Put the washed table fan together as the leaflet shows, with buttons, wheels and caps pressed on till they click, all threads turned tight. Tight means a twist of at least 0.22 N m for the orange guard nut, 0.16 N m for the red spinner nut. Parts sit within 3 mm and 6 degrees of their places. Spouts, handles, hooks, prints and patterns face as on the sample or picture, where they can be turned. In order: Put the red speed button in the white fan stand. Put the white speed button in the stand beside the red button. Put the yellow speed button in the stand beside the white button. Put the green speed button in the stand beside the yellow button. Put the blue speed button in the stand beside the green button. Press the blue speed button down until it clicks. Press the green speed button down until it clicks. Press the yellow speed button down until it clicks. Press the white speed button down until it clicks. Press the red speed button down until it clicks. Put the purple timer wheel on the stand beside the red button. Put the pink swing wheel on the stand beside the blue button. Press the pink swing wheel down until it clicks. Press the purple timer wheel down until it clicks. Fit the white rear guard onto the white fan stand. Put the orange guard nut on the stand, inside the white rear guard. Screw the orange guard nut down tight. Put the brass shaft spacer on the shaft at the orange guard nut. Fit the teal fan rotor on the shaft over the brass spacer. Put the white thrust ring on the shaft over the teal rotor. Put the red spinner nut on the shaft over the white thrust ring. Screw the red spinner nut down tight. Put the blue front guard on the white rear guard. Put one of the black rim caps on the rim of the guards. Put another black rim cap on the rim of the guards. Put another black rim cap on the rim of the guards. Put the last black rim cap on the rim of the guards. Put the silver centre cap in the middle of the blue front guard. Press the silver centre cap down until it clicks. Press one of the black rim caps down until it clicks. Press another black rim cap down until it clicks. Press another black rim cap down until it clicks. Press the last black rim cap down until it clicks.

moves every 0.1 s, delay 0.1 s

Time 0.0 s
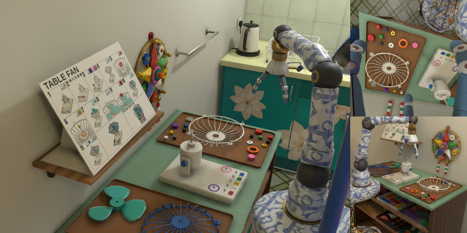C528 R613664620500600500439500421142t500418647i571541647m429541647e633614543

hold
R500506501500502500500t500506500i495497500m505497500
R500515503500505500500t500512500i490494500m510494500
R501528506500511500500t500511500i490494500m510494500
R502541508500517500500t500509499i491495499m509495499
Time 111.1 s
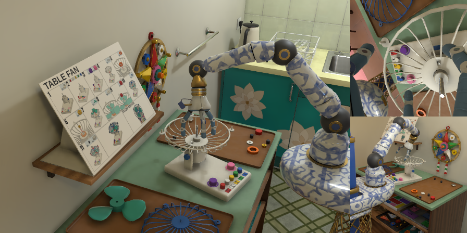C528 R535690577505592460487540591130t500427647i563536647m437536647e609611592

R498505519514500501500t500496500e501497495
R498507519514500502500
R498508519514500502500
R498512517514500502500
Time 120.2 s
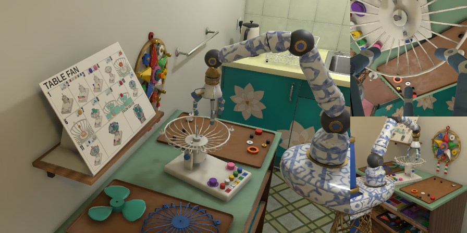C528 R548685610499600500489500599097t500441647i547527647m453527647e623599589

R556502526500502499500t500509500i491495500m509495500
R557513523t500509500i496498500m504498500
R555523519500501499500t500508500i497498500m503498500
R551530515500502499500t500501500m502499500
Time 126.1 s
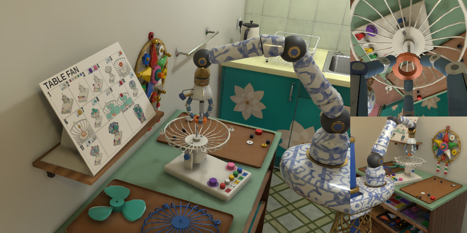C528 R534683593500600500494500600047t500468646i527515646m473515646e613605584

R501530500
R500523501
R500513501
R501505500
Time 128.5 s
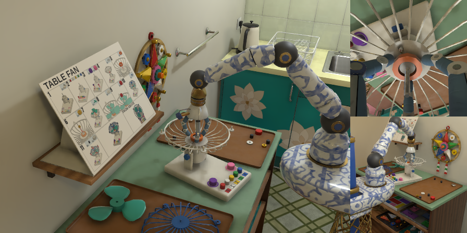C528 R532703593500600500494500600055t500464646i529517646m469518647e607610585

Rt500499500i503502500
Rm499501500
Rt500499501
R501500500500499500500t500499501
R501500498500493500500
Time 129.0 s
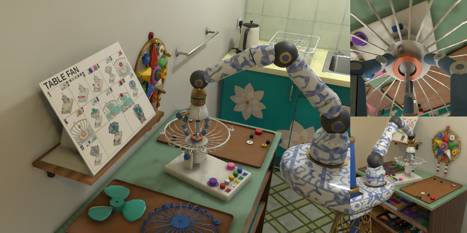C528 R532703593500600500494500600060t500462646i533519646m467519647e607610585

R502500498500483500500
R501500499500468500500
R501500500500456499500
R500500500500450499500
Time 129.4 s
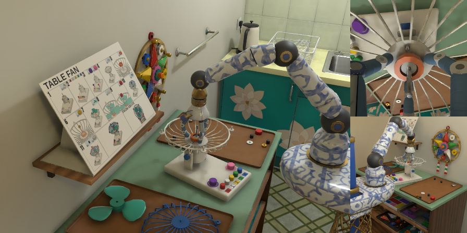C528 R532703592499600500460500592060t500462647i533519646m467519647e608610586

R500500500500449500500
R500500500500449500500
R500500500500449500500
R500500500500449500500e502503514
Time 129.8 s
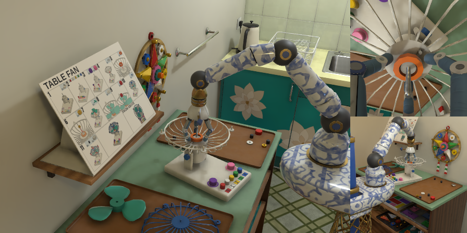C528 R532703592500600500408500540060t500462647i533519646m467519647e608610591

R500499500500448500500
R500499500501449500500
R500500500501453500500
R500500500500470499500
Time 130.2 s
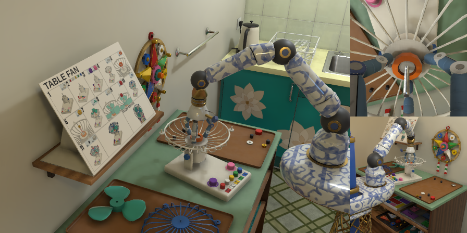C528 R532703592499600501406499465060t500462647i533519646m467519647e609612596

R500500500500489499500
hold
hold
R501500502t500503500i498499501m503498500
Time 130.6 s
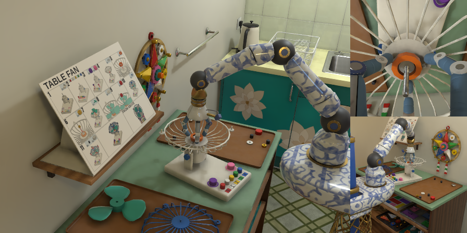C528 R532703592500600501414500449060t500462647i533519646m467519647e609612598

Rt500506500i496498501m505497500
R501499501500503500500
R501499500500508500500t500506500i495497500m505497500
R501500500500524501500t500501500i498498500m501499500
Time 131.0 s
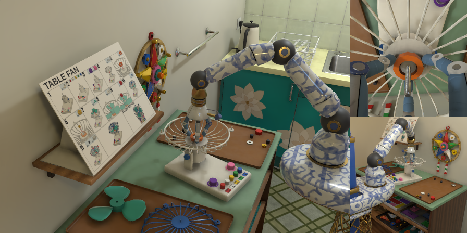C528 R533703593500600501412500452052t500467647i529517647m471517647e609612598

R500500500500541501500t500505498i495496498m506496498
R500499500499551500500t500509497i490494496m511493496
R500500500499552500500t500512496i486493494m514492494
R500499500500553500500
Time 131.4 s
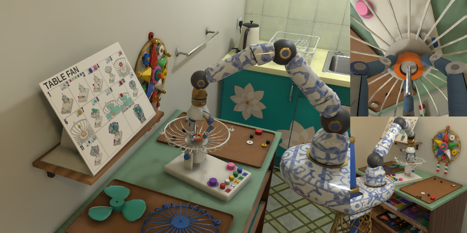C528 R533703593500600500401500510047t500469646i527515646m473516646e609611594

R500499499500552501500i487494495m512493495e499498491
R500499500500552501500
R500498500500552501500m513493496
R500498500500553500500
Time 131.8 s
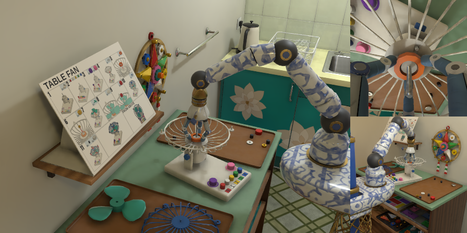C528 R533703593500600500436500577046t500469646i527515646m473515646e608610590

R500498500500552500500
R500499501500552500500
R500498501500552501500
R500498501500551501500
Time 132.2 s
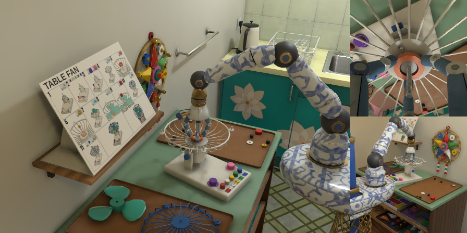C528 R533703592500600500508500600046t500469646i527515646m473515646e607610584

R500498501500552501500
R500498500501553500500
R501498500501553500500
R501498501500552501500
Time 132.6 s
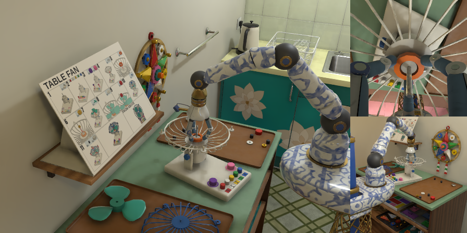C528 R532703592500600500576500565046t500469646i527515646m473515646e607610579

R501498501500549501500
R501498501500531500500
Re501499501
hold
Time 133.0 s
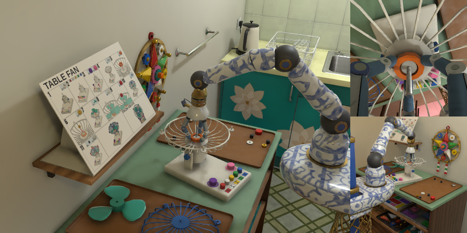C528 R532703592500600500599500514046t500469646i527515646m473515646e606611575

hold
R501499500501498500500t500508497i490496497m510495496
R501499500501496500500t500503499i497498499m503498499
R501499501500495500500t500499500i501500500m499500500
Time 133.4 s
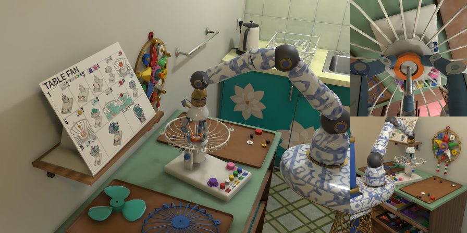C528 R532703592500600501599500516047t500469646i527516646m472515646e606610576

R501499501500491500500t500499500i501500500m499501500
R501499500500474500500t500499500i502501500m499502500
R501500500500456500500t500498500i502501500m499502500
R500500500500447500500t500495500i505503500m497504500
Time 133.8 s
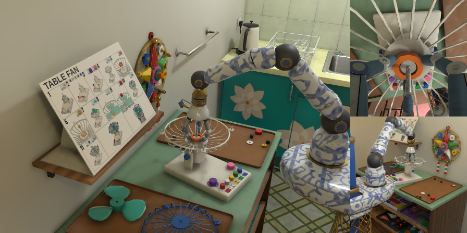C528 R533703593500600500591500542051t500467647i529516646m470516646e607610577

R500500500500446499500i505503500
R500500500500446499500i503502500
R500500500500446500500
R500500500500446500500
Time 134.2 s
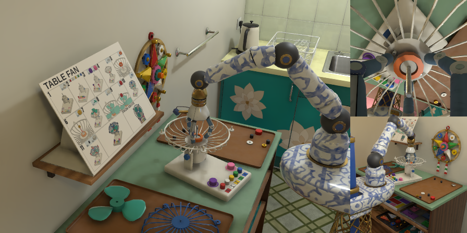C528 R533703593500600500533500594061t500462647i533519646m467519647e607610582

R500499500500445500500
R500500500500445500500
R500500500500446499500
R500500500500445499500
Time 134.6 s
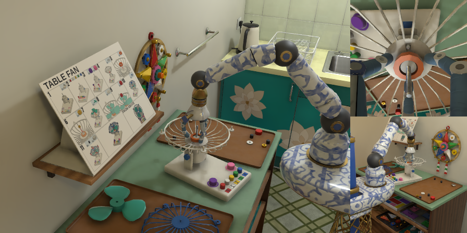C528 R533703593499600500454499589061t500462647i533519646m467519647e608610586

R500500500500445500500e502502515
R500500500500446500500
R500499500500447500500
R500499499500446500500
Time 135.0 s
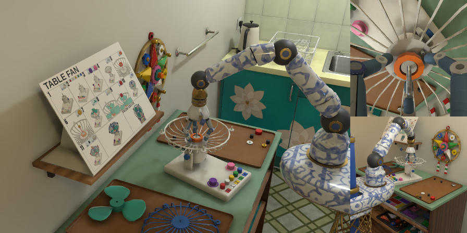C528 R533703593500600500404499528061t500462647i533519646m467519647e609611592

R500500500500446499500
R500500500500446499500
R500500500500446500500
R501500500500446500500
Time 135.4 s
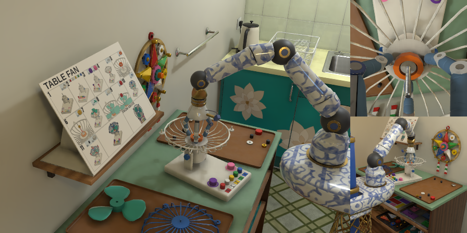C528 R533703593500600500414500449061t500462647i533519646m467519647e609612597

R500500500501447500500e501506515
R500500499500445500500
R500500500500446500500
R500500500500446500500
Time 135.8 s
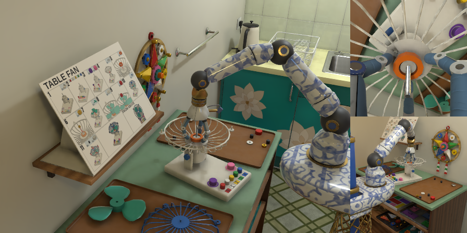C528 R533703593500600500477500403061t500462647i533519646m467519647e609614603

R500500500501446500500
R501500500501445499500
R500500500500445499500
R500500500500446500500
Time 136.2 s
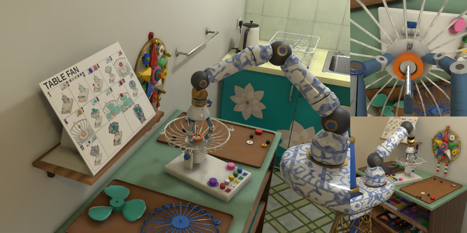C528 R533703593500600501554501416061t500462647i533519646m467519647e609617609

R500500500500449500500
R500499500500468500500
hold
hold
